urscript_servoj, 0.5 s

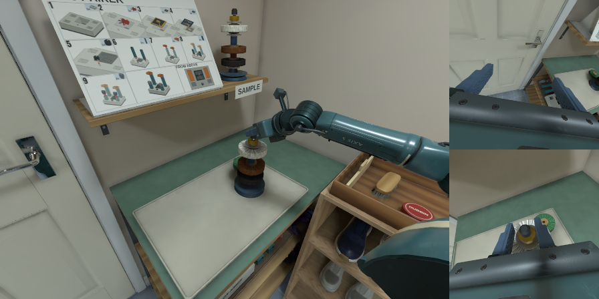R joints 61 75 -58 104 -121 43 30, 588 -391 253, 83 9 -55, 10 -99 -1, 38. L joints 151 -11 98 128 91 92 -118, 354 430 428, 86 -16 -48, -16 -99 5, 110. Torso joints 403. Base. Head -27 32. Camera 109 -40 553, 76 -38 -53, -45 -89 0
servoj([1.0601, 1.3120, -1.0085, 1.8111, -2.1116, 0.7491, 0.5317]) # right
rq_move(168) # right
servoj([2.6329, -0.1931, 1.7067, 2.2305, 1.5854, 1.6115, -2.0681]) # left
rq_move(0) # left
set_torso([0.403])
set_base([0.000, 0.000, 0.0000])
set_head([-0.4643, 0.5634])

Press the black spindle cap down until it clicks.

servoj([1.0502, 1.3660, -0.9994, 1.8697, -2.1009, 0.7491, 0.5527]) # right
rq_move(70) # right
servoj([2.6336, -0.1926, 1.7057, 2.2314, 1.5844, 1.6122, -2.0692]) # left
set_base([0.000, 0.000, 0.0005])
